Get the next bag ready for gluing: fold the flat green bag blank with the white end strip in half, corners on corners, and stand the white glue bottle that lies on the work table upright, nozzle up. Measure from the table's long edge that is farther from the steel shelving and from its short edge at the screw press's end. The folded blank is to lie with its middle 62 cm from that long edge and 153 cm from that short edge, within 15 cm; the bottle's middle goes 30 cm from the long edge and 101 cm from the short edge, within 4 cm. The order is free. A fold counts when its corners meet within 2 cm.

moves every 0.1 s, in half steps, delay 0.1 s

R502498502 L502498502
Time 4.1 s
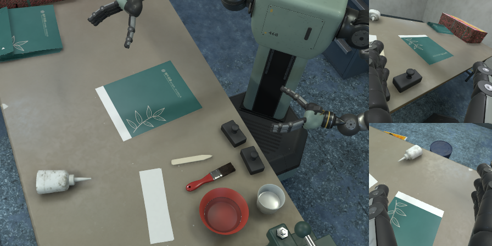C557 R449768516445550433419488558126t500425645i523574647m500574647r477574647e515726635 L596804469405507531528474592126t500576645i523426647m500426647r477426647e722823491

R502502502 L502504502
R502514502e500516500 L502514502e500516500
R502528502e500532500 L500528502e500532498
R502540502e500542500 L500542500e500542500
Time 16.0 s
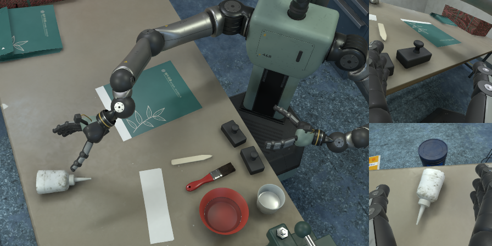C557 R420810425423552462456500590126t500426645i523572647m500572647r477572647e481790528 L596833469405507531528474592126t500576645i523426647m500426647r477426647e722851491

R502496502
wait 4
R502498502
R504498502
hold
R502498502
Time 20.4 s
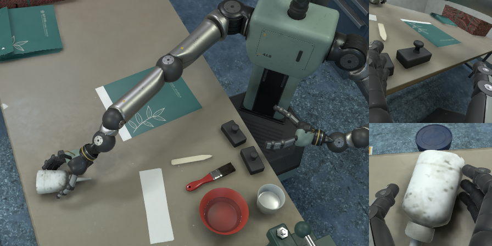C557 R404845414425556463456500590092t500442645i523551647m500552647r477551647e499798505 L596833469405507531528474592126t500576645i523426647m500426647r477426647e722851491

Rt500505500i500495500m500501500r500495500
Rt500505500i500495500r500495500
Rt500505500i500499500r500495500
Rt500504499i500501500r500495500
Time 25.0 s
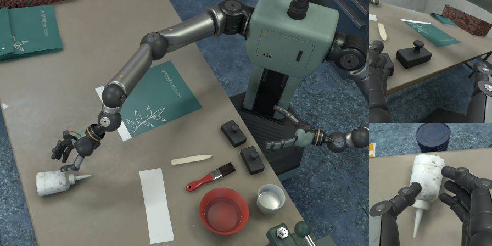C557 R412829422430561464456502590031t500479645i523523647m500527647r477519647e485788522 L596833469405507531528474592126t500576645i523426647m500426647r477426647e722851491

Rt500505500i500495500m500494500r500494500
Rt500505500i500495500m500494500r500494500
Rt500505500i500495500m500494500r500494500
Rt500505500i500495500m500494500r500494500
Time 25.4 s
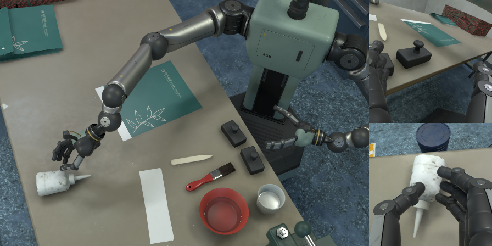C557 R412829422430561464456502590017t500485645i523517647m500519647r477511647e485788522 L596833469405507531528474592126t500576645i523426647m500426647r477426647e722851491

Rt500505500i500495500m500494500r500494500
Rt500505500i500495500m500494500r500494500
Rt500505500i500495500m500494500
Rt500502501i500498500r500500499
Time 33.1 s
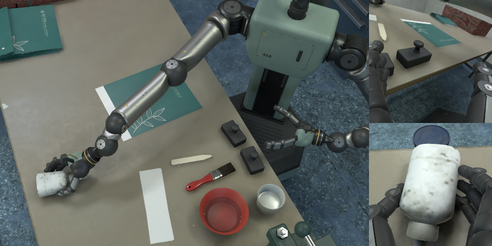C557 R405848414423554466457495590071t500456645i523546647m500545647r477535647e503800502 L596833469405507531528474592126t500576645i523426647m500426647r477426647e722851491

Rt500513499
Rm500491499
R504494503
R504488503e483498512
R505482505e474494519
R507476511498500500500e473486523
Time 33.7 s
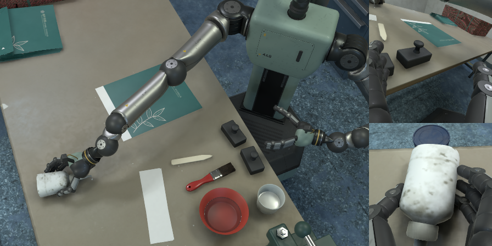C557 R405847413423555466457495590071t500456645i523544647m500544647r477535647e500799505 L596833469405507531528473592126t500576645i523426647m500426647r477426647e722851491

R512476513e474482521
R512478517e473482525
R512476517
R512476517
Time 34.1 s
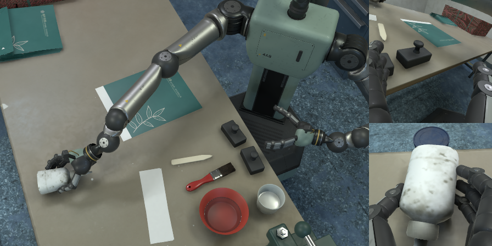C557 R407843416423554466456495590071t500456645i523544647m500544647r477534647e493795512 L596833469405507531528474592126t500576645i523426647m500426647r477426647e722851491

R512480513
R507488507
hold
hold
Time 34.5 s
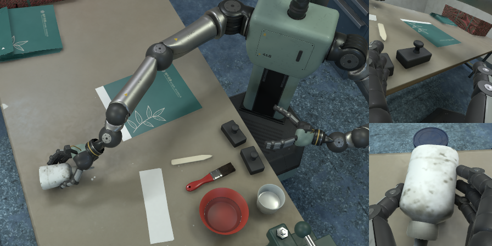C557 R408840417424554466456496590071t500456645i523544647m500544647r477534647e490793514 L596833469405507531528474592126t500576645i523426647m500426647r477426647e722851491

hold
R504494503
R502494502
hold
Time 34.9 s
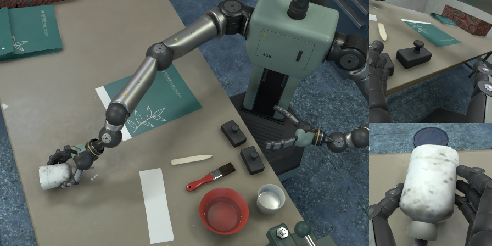C557 R409840417424555466456496590071t500456645i523544647m500544647r477534647e490793514 L596833469405507531528474592126t500576645i523426647m500426647r477426647e722851491

hold
hold
R515478510491504493500
R527462521482508486500
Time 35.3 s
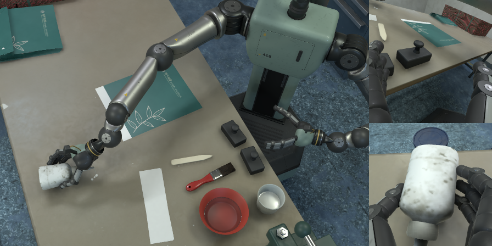C557 R410839418424555465457499590071t500456645i523544647m500544647r477534647e489792516 L596833469405507531528473592126t500576645i523426647m500426647r477426647e722851491

R527456527478510483500
R529462527475510479500
R527470523475512477500
R525474521475514477500
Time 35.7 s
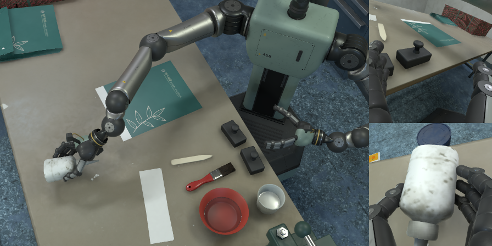C557 R415832422429559461464518592071t500456645i523544647m500544647r477534647e482790526 L596833469405507531528474592126t500576645i523426647m500426647r477426647e722851491

R524478519475514475500
R522480519477512475500
R522482519479514476500
R522484519479514476500
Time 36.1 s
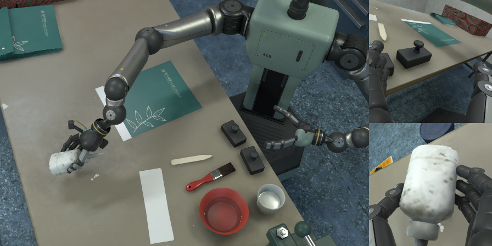C557 R420829426437564457479540589071t500456645i523544647m500544647r477535647e479790532 L596833469405507531528474592126t500576645i523426647m500426647r477426647e722851491

R522486517479514476500
R520486518481516474500
R520488516483516474500
R520490518483516474500
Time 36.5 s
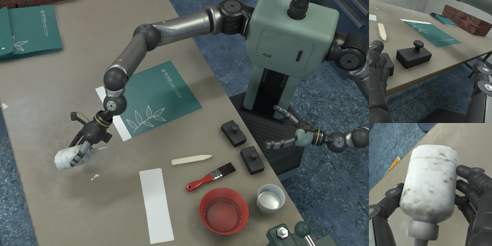C557 R424827429444569454499555583071t500456645i523544647m500544647r477535647e477791536 L596833469405507531528474592126t500576645i523426647m500426647r477426647e722851491

R520492518483518474500
R520492518485518474500
R520492516485518474500
R518492516485518474500
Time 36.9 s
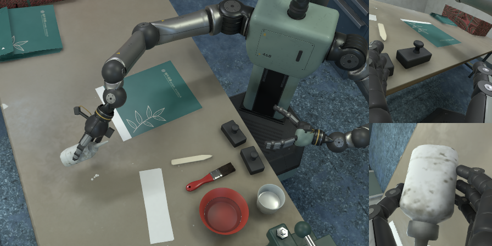C557 R428826433452573451522564574071t500456645i523544647m500544647r477535647e476792539 L596833469405507531528474592126t500576645i523426647m500426647r477426647e722851491

R518496516487518473500
R518498516489518473500
R518498514489520473500
R518498514489520473500
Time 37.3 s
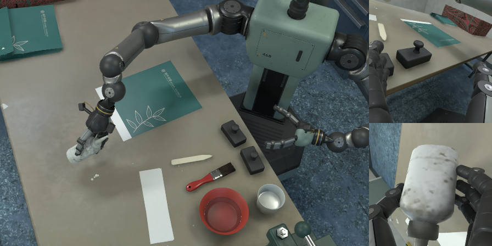C557 R432826436460577450545564563071t500456645i523544647m500544647r477535647e475793540 L596833469405507531528474592126t500576645i523426647m500426647r477426647e722851491

R518498514491520473500e500494500
R518498514491520473500e498490504
R518500514491520473500e497488506
R516502514493520473500e498488504
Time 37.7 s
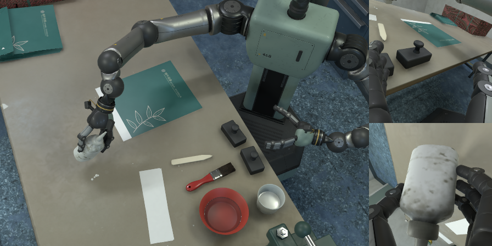C557 R436827438469581450566556549070t500456645i523544647m500544647r477535647e475791542 L596833469405507531528474592126t500576645i523426647m500426647r477426647e722851491

R516504512492520471500e499486506
R515506510495520472500e500488502
R514510512497522472500e500488502
R513510510497524472500e502490498
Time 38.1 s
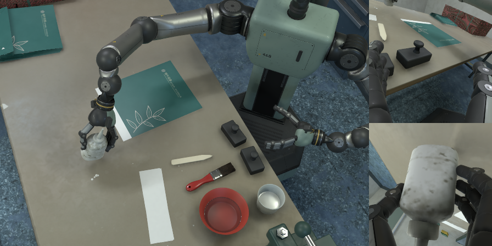C557 R439829441480584450586540533070t500456645i523544647m500544647r477535647e474789544 L596833469405507531528474592126t500576645i523426647m500426647r477426647e722851491

R511510511497522472500e502494498
R511510511497520474500e500494502
R511504509497518478500e500490502
R509504509498514484500e500492500
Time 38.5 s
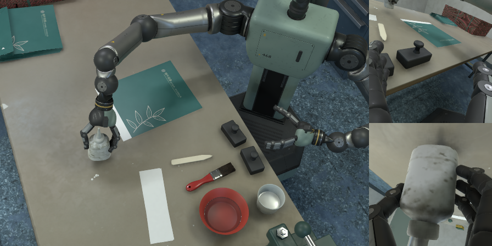C557 R441832443488586451595524519070t500456645i523544647m500544647r477535647e474787545 L596833469405507531528474592126t500576645i523426647m500426647r477426647e722852491

R507500505e500494498
R504498503500502498500e500496500
R502496502
hold
